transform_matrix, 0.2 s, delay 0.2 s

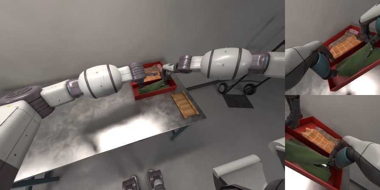R 680 -337 88, 3 0 -100, 99 10 3, 0, tips 22 54 151, 32 70 154, 6 67 153. L 656 -127 112, 0 -7 -100, -100 5 -1, 36, tips 21 -30 153, 30 -86 154, 6 -87 154. Base. Head -14 54. Camera 164 -18 673, 56 -14 -81, -25 -97 0
right matrix: -0.100 0.995 0.029 0.680 0.995 0.100 0.001 -0.337 -0.002 0.029 -1.000 0.088; gripper: 0.000; thumb: 0.022 0.054 0.151; index: 0.032 0.070 0.154; middle: 0.006 0.067 0.153
left matrix: -0.050 -0.999 0.004 0.656 -0.996 0.049 -0.073 -0.127 0.073 -0.007 -0.997 0.112; gripper: 0.036; thumb: 0.021 -0.030 0.153; index: 0.030 -0.086 0.154; middle: 0.006 -0.087 0.154
base: 0.000 0.000 0.000
head: -0.250 0.951

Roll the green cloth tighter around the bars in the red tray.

right matrix: -0.101 0.995 0.029 0.684 0.995 0.101 0.000 -0.337 -0.003 0.029 -1.000 0.098; thumb: 0.025 0.077 0.140; index: 0.029 0.049 0.145; middle: 0.007 0.059 0.149
left matrix: -0.050 -0.999 0.004 0.656 -0.996 0.049 -0.073 -0.127 0.073 -0.007 -0.997 0.111; gripper: 0.037; thumb: 0.022 -0.030 0.153; middle: 0.005 -0.086 0.155
head: -0.248 0.951
